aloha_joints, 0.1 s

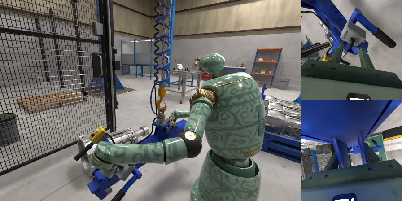R joints 54 16 -62 91 81 -50 151, 514 107 574, 7 84 -53, -100 9 0, 64. L joints 151 118 -120 67 150 -112 -167, 341 655 690, 41 -49 -77, -25 75 -61, 45. Torso joints 84. Base. Camera -110 936 1160, 65 -70 -29, -72 -69 3
[2.633, 2.052, -2.088, 1.164, 2.614, -1.956, -2.907, 0.41, 0.951, 0.284, -1.078, 1.581, 1.421, -0.867, 2.640, 0.58, 0.084, 0.000, 0.000, 0.000]

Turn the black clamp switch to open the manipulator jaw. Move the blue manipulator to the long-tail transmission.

[2.631, 2.053, -2.085, 1.168, 2.614, -1.956, -2.905, 0.41, 0.947, 0.299, -1.074, 1.591, 1.428, -0.868, 2.638, 0.49, 0.084, 0.000, 0.000, 0.000]
